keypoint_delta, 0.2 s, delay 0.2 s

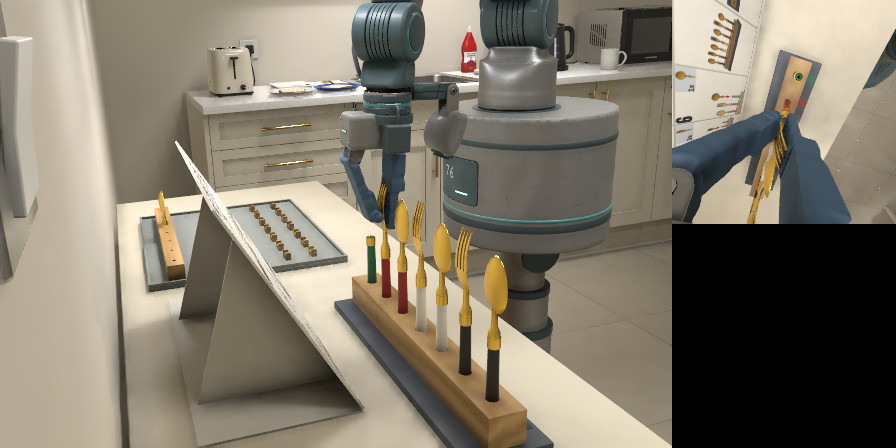R 56 275 888, -4 100 -2, 95 5 32, 6. Base. Camera 444, -1 30 95, 100 4 0

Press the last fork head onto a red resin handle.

R501496501505501502494500498 B500500500
